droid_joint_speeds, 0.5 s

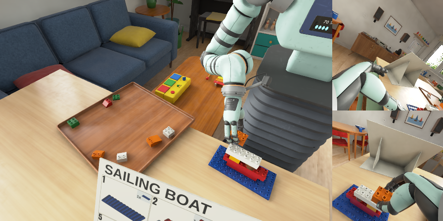R joints 1 23 -19 134 45 -91 74, 368 -131 131, 4 44 -90, 100 -8 0, 26, tips 13 20 104, 17 59 105, 3 59 105. L joints 2 80 -45 107 24 39 96, 362 279 153, 10 -98 -16, -99 -11 5, 81, tips 13 10 103, 18 -89 104, 3 -89 105. Torso joints 287. Base. Camera 754 -138 549, -61 -38 -70, -53 85 0

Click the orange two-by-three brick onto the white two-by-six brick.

[0.15, -0.22, -0.26, -0.24, -0.30, 0.06, 0.04, 0.87, -0.003, 0.000, -0.002, 0.000, 0.000, 0.000, 0.000, 0.000, 0.000, 0.00, 0.00, 0.00, 0.01, 0.00, 0.00, 0.00, 0.00, 0.000, 0.000, 0.000, 0.000, 0.000, 0.000, 0.000, 0.000, 0.000, 0.000, 0.000, 0.000, 0.000]
